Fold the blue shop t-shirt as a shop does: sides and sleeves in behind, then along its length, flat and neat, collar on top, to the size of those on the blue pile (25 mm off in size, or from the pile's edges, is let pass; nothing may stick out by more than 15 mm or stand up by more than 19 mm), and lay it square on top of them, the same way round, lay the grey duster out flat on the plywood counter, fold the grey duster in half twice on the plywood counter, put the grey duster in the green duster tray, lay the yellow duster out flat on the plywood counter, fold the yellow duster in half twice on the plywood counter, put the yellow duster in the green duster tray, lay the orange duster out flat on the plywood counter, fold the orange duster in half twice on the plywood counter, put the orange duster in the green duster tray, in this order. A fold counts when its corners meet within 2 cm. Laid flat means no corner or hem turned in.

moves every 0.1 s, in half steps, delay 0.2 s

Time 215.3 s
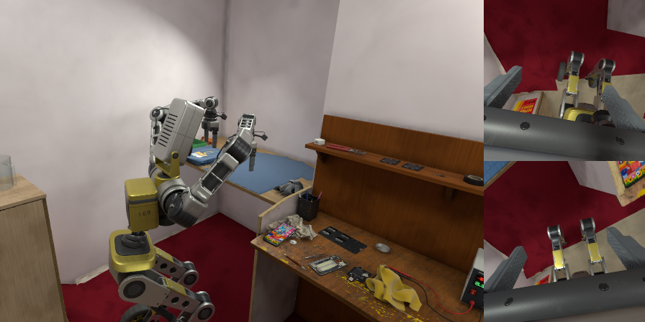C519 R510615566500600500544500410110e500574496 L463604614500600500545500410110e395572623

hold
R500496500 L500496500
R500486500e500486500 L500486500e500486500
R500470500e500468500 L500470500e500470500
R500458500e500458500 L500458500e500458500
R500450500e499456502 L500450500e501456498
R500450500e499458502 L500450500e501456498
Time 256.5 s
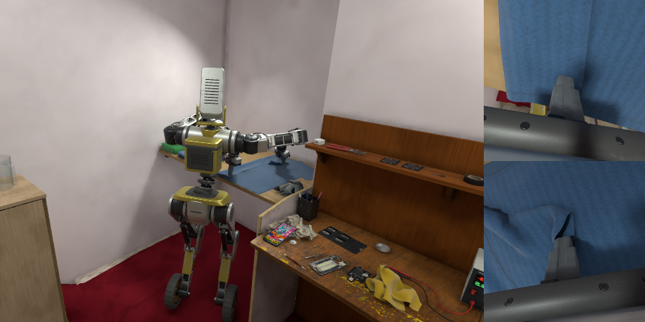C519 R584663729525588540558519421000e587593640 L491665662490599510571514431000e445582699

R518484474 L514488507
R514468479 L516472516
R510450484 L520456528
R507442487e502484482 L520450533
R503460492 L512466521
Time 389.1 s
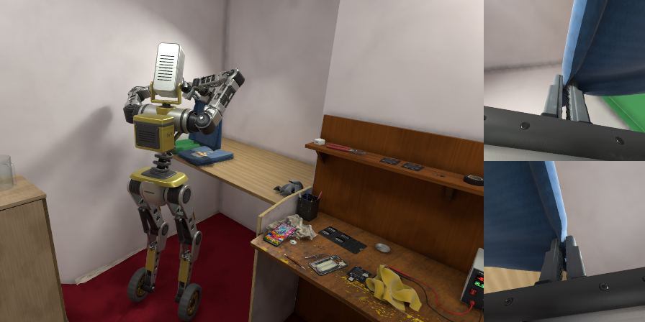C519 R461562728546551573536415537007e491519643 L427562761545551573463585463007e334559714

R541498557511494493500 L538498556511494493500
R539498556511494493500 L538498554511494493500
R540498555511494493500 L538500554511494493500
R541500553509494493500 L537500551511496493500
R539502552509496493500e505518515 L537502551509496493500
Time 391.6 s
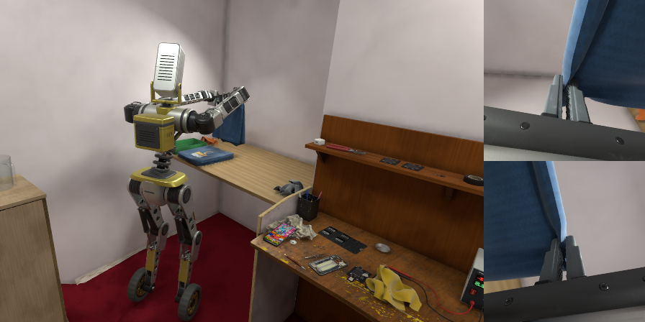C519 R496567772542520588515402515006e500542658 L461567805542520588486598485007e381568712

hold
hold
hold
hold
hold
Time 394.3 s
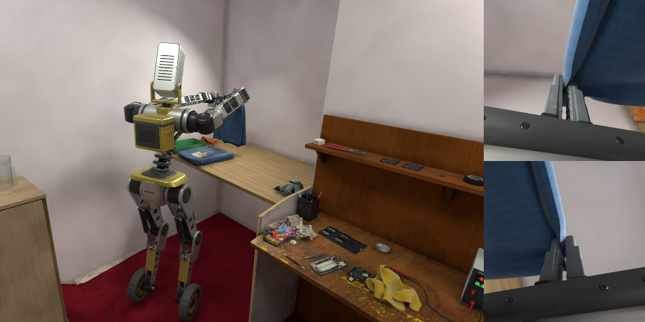C519 R496571773543520588514402515006e500545659 L461571805543520588485598485007e382570712

R485536482497502501500 L484536484498502499500e456516516
R472536471497502501500 L473534474497502501500
R465534462497502501500e498496499 L465532462
R463532459497502501500 L462532459497502501500
R461530461497502501500 L461534461496502501500
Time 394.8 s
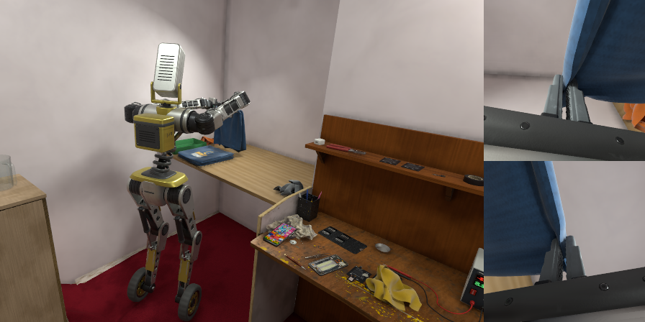C519 R492584769544522587516403516006e501548660 L457583801544521587484598484007e369577716

R465534462497502503500 L465534462497500503500
R466536465497502503500 L466536465497500503500
R468536465497502503500 L466536465497502503500
R466536465e493504508 L466536465497502503500
R466538465497502503500e490504509 L466536465497500503500
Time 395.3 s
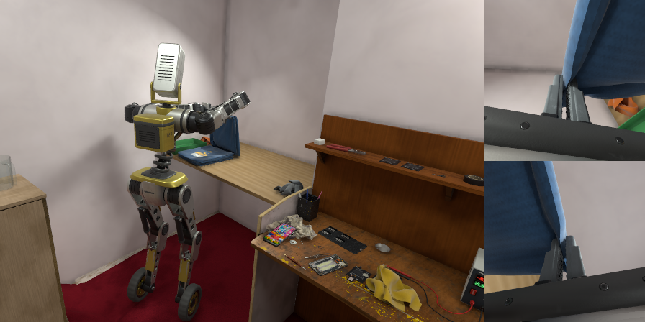C519 R483592759545525586518403518006e501549661 L448591792545524586483597482007e357581718

R466538465495502502500 L468536465495500502500
R468538465495502502500 L468538465495502502500
R468538465497500503500 L468538465497502503500
R466540465497500503500 L468540465497500503500
R468540465495502502500 L467540467494500504500
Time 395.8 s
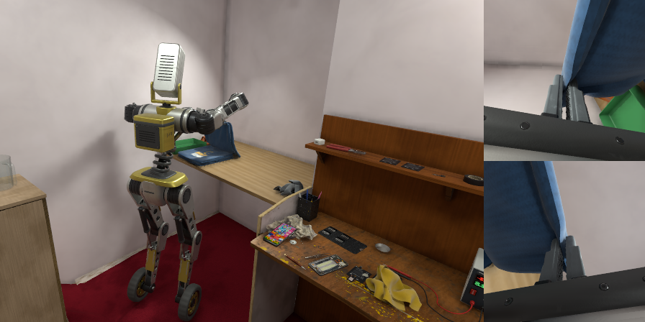C519 R474602750545529584521405521006e498552664 L439601782545529584480596479007e344586717

R469540468494502504500e482512515 L469542468494502504500
R469542468494502504500 L469542468496502505500e465508490
R469542468495502502500 L469544468495500502500e468510489
R471540468495502502500 L472538471495500502500
R483526481 L483526481
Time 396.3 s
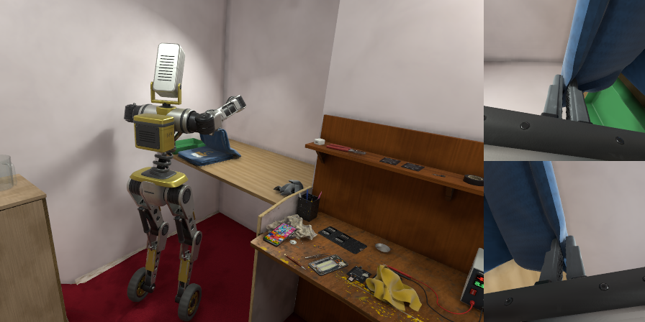C519 R465613740545534583524406525006e495556667 L430613773545534583476594475007e334590714

R494508494499500502500 L494508494
hold
hold
hold
hold
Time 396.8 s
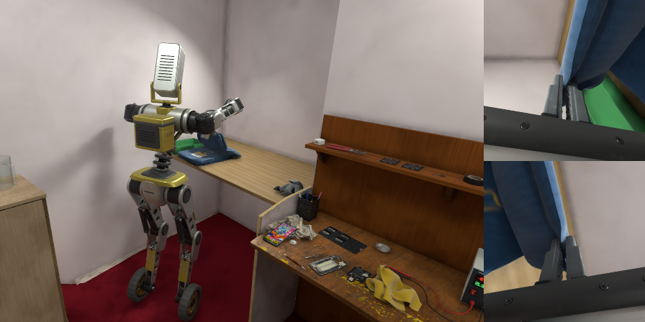C519 R461618736545536582526407527006e493559669 L426618769545536582475593473007e330591712

R502500501
R501500503
L500500500
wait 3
Le502480505
Le507456511
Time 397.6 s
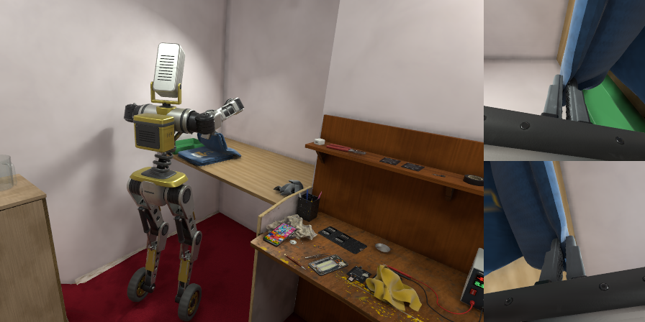C519 R461618737545536582526407527006e493559669 L426618769545536582475593473007e330591712

Le504442512
Le513444511
Le514440509
Re500502500 Le516440508
Le521442505
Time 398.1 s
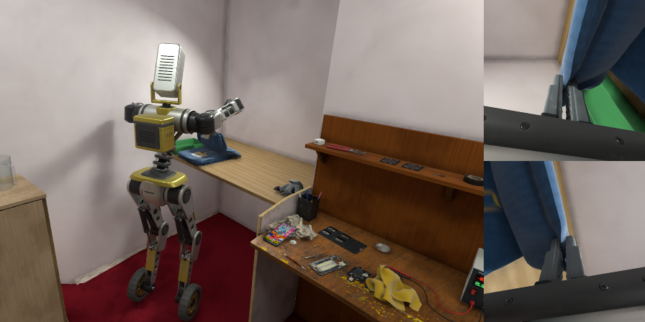C519 R461618737545536582526407527006e493559669 L426618769545536582475593473007e332581715

Le520444503
Le527442501
Le532442499
Le537440496
Le529454495
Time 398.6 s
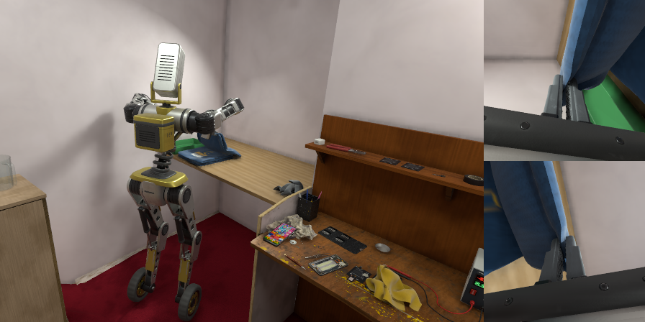C519 R461618737545536582526407527006e493560669 L426618769545536582475593473007e338565716

hold
hold
hold
hold
hold
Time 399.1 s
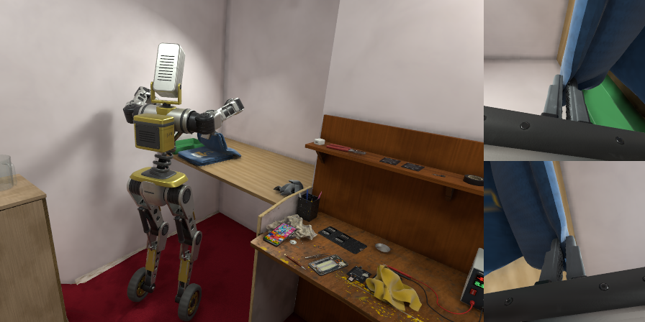C519 R461618737545536582526407527006e493560669 L426618769545536582474593473007e343556715

R486516485497500501500 L486514486497502501500e481512500
R474530472495502502500 L474530472495502502500e464526500
R469534468495504502500 L469536468494502504500e456536499
R471534468495504502500 L471534468494504504500e459538496
R473536469494502504500 L472534471495504502500e460538494
R474534472494502504500 L474532472495502502500e464538494
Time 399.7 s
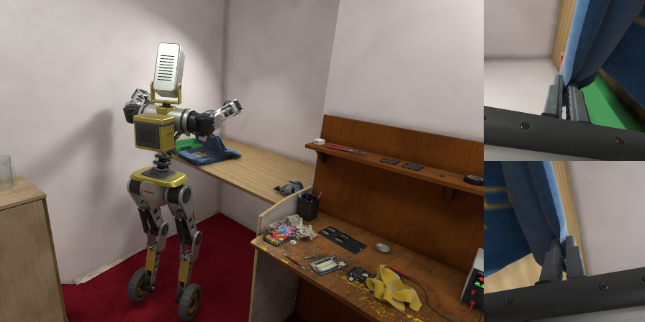C519 R456623732546539580528408529006e490563672 L422623764545539580472591471007e337561715

R475532474495502502500 L475532474494502504500e467536492
R475532476495502502500 L477532475494502504500e469536491
R478532477494502504500 L476532477495502502500
R478530477494502504500 L478532477495502502500
R480530478494502504500 L480530478494502504500e481518493
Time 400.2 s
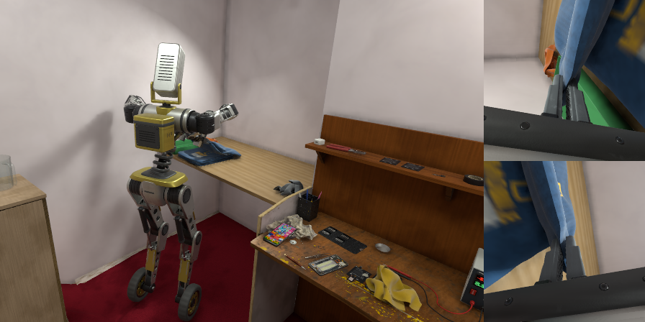C519 R449632724546544577531411533006e485569675 L415632757546545577468589467007e327571713

R481528481494502504500 L483526481e480524491
R489516488 L489516488497500501500e487520493
L495506496
hold
hold
